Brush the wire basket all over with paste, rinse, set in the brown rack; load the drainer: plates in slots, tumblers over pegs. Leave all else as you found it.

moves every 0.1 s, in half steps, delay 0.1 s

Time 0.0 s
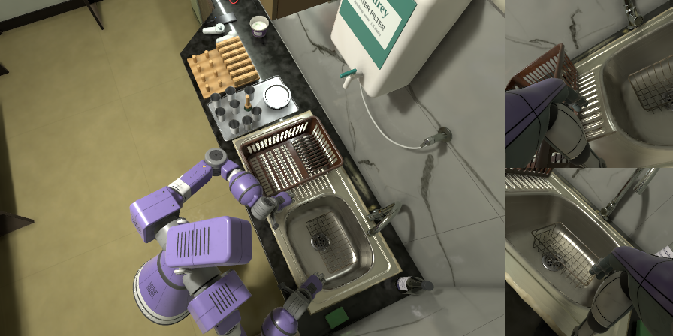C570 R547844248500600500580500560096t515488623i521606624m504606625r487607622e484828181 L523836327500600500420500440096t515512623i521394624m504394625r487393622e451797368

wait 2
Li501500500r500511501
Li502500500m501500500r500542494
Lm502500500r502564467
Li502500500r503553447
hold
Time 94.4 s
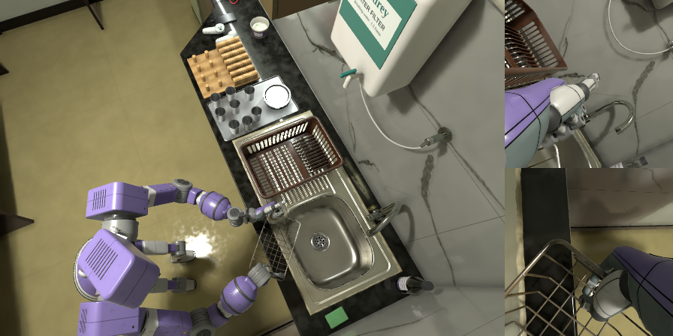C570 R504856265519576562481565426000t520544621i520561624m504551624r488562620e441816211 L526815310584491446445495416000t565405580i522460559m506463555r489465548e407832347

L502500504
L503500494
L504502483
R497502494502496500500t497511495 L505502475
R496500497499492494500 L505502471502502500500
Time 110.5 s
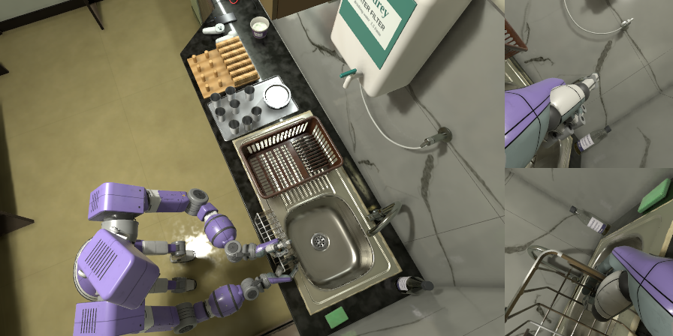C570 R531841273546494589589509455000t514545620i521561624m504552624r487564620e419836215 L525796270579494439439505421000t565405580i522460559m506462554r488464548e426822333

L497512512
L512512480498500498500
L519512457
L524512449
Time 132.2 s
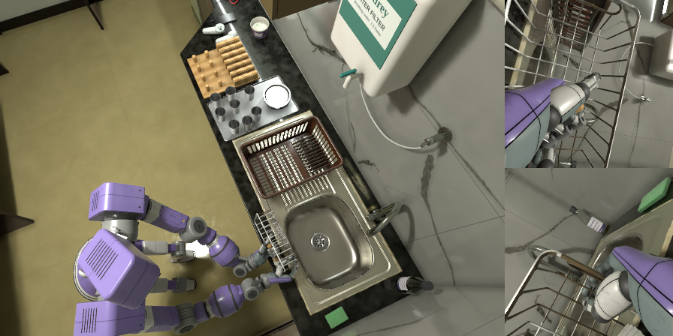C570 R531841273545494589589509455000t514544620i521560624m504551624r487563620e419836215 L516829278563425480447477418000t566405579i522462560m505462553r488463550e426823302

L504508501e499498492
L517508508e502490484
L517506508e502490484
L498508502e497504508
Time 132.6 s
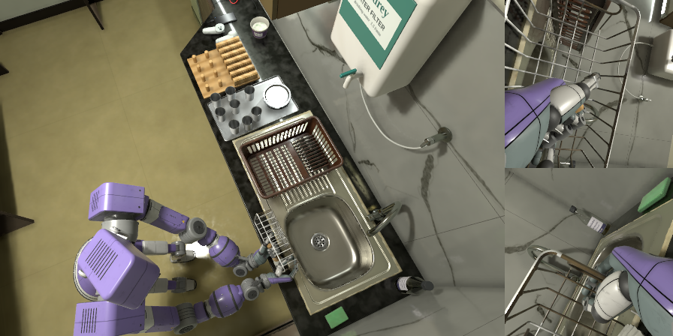C570 R532841273545493589589509455000t514544620i521560624m504551624r487563620e420836215 L518829279563425480447477419000t566406579i522461560m506463553r488464549e426821299

L477510493e491518527
L477508493e491516523
L489508495e493508509
L511508505e501496494
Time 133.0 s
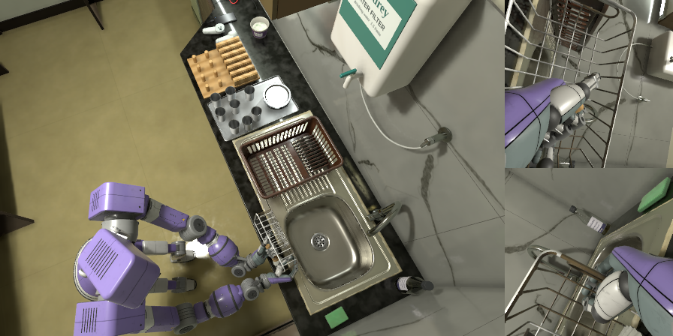C570 R531841273545494589589509455000t514544620i521560624m504551624r487563620e419836215 L516828278562424480447478418000t567406579i522462559m505462553r488463550e426823302

L524508511e505486477
L513508506e501494490
L494508499e496508515
L481508494e491516525
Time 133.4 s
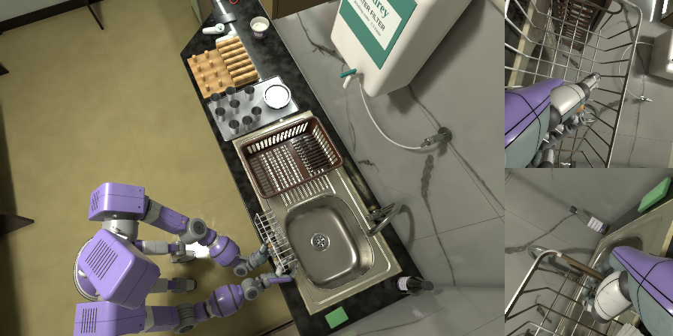C570 R532841273545493589589509455000t514544620i521560624m504551624r487563620e420836215 L518829279563425480447477419000t567406579i522462560m505463553r488464549e426822300

L479508493e491514523
L496508499e497504504
L515508506e502492486
L519506508e504490483
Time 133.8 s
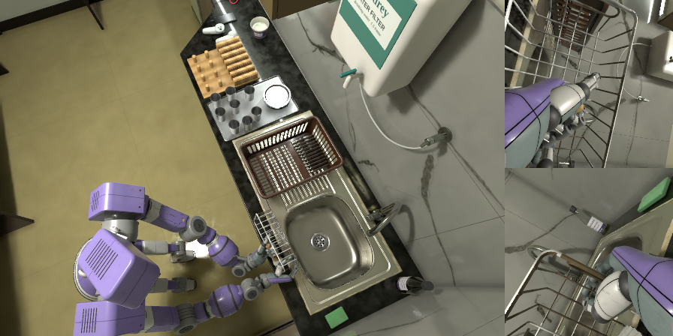C570 R531841273545494589589509455000t514544620i521560624m504551624r487563620e419836215 L517829279562424480447478418000t567406579i522462560m505463553r488464549e426822300

L511506507e501494494
L492508499e496508517
L475508491e490518529
L477508493e491516521
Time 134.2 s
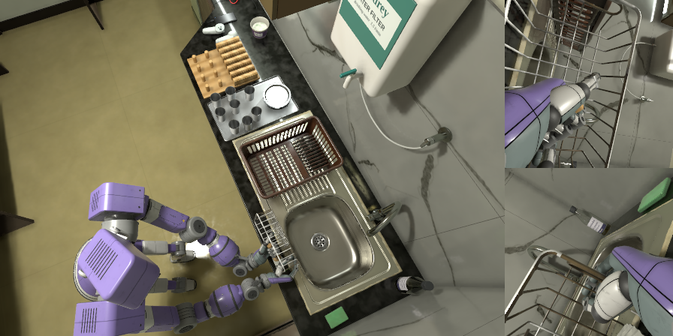C570 R531841273545493589589509455000t514544620i521560624m504551624r487563620e419836215 L517829279563425480447477418000t567406579i522462559m505462553r488464550e426823302

Le493508509
hold
hold
L496498499501500506500
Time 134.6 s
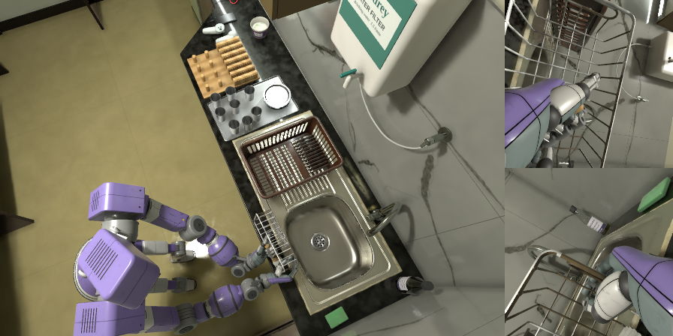C570 R531841273545494589589509455000t514544620i521560624m504551624r487563620e419836215 L515828278562424480447478418000t567406579i522462560m505462553r488463550e426823302

L490486501505500505500
L474472505512494503500e501510570
L461462507522490499500e499506573
L450468500530486496500e493506559
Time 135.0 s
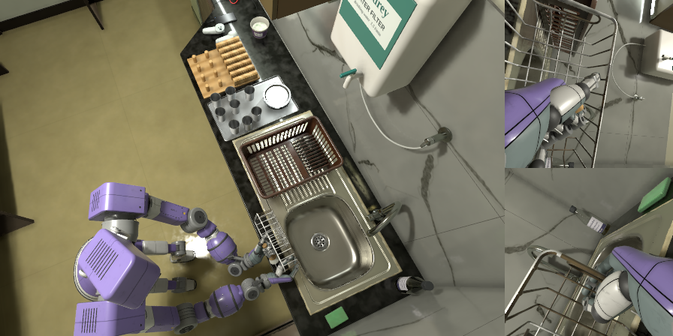C570 R532841273545493589589509455000t515544620i521560624m504551624r487563620e420836215 L510823279564427476451485414000t566405579i522462560m505463553r488464549e426825315

L447482494534486496500
L459494491534488496500
L471496493535488494500
L485504494536490496500
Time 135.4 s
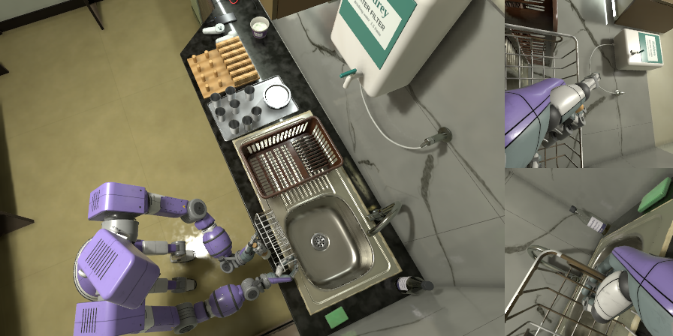C570 R532841273545494589589509455000t514544620i521560624m504551624r487563620e420836215 L501821277565433464460509409000t566405579i522462560m505463553r488464549e424826323

L497508494536492498500
L513512494536494498500
L525516493536496500500e514486498
L537520487537496504500e517484490
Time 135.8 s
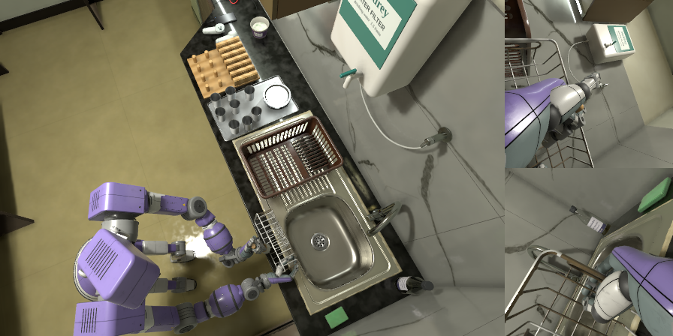C570 R532841273545494589589509455000t514544620i521560624m504551624r487563620e420836215 L503824275566443451464534413000t566405579i522462560m505463553r488464549e425825324

L544522484537494506500e516486480
L548524478535494508500e514488468
L543524475531492508500e510492463
L530526482521494505500e503498457
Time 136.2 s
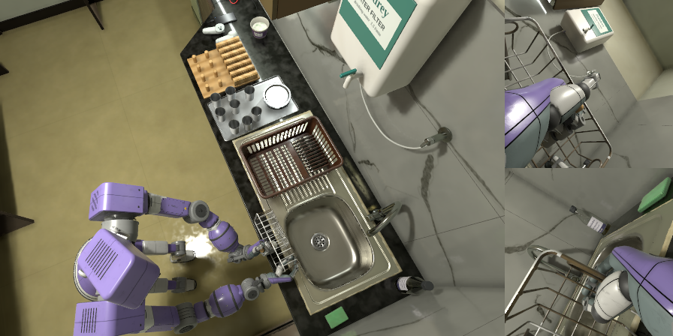C570 R532841273545494589589509455000t514544620i521560624m504551624r487563620e419836215 L513829271571460442466554423000t566405579i522462560m505463553r488464549e428822317

L517532490511496505500
L508526497
L502518500
hold
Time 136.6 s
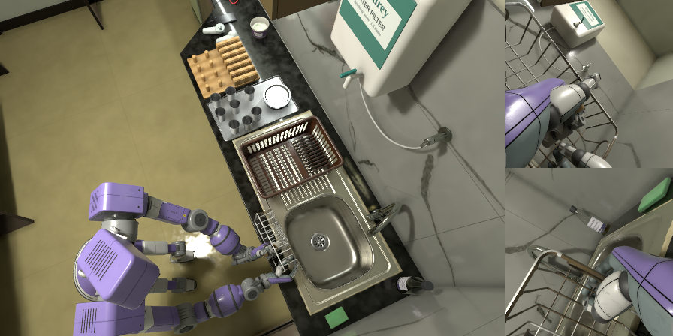C570 R531841273545493589589509455000t514544620i521560624m504551624r487563620e420836215 L516833268572465440467558426000t567406579i522462559m506462553r488463549e427822309

hold
hold
L495512511494502499500
L496512513
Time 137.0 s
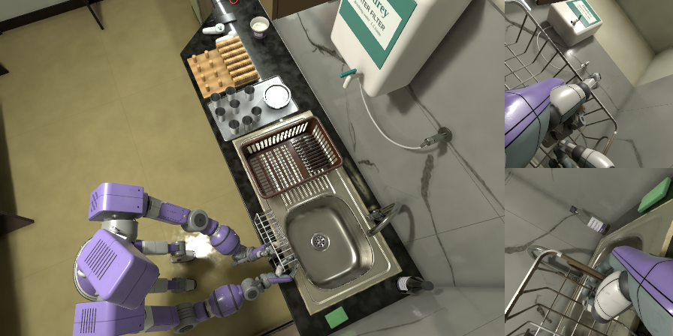C570 R532841273545493589589509455000t514544620i521560624m504551624r487563620e420836216 L516834268573468440466560427000t567406579i522462559m506462553r488463549e427822310

L493510525491496495500
L487508540489490493500
L481508555491484493500
L478512567493480491500
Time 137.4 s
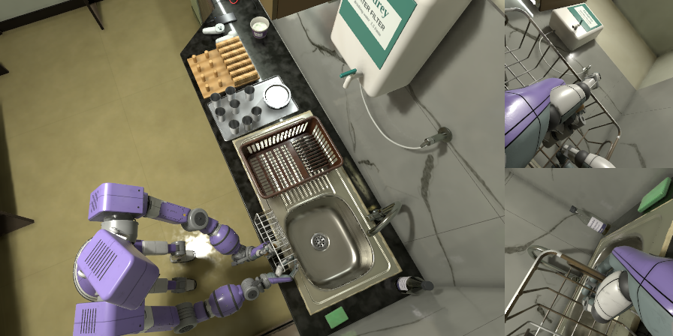C570 R531841273545493589589509455000t514544620i521560624m504551624r487563620e420836216 L515833272576465446473559424000t567406579i522461560m506462554r488464550e427823314

L476514567495480491500
L478512563495478493500
L476514565497478494500
L477510561497478492500e491508521
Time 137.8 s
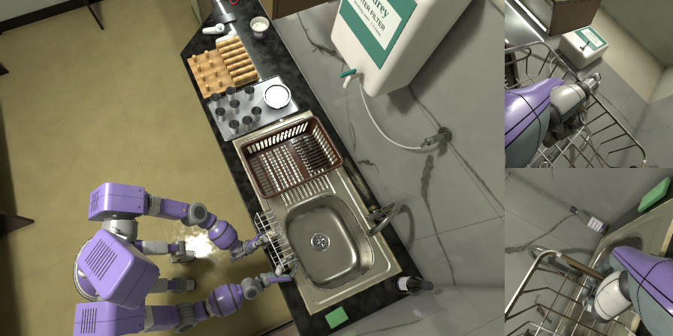C570 R531841274546493589589509455000t514544620i521560624m504551624r487563620e419836216 L511833284581460458488559420000t567406579i522461561m506462554r488464551e425826319

L476514565499476494500e493506521
L477510557497480494500
L482504553497482494500
L488498530
